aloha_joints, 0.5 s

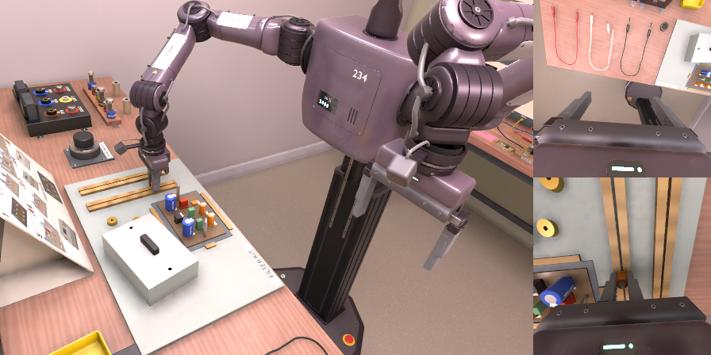R joints 87 66 -115 99 -63 -5 128, 428 -361 38, 0 0 -100, -12 -99 0, 17. L joints -11 141 23 102 -81 50 123, 432 340 429, 0 0 -100, 0 -100 0, 110. Torso joints 789. Base. Camera 870 486 789, -59 -55 -59, -74 65 14
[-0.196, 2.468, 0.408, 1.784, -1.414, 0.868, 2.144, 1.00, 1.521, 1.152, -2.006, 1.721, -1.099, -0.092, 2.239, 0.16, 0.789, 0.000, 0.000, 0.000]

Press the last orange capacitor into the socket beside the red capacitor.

[-0.196, 2.467, 0.407, 1.784, -1.414, 0.868, 2.143, 1.00, 1.653, 1.209, -1.974, 1.853, -1.249, -0.064, 2.315, 0.00, 0.789, 0.000, 0.000, 0.000]
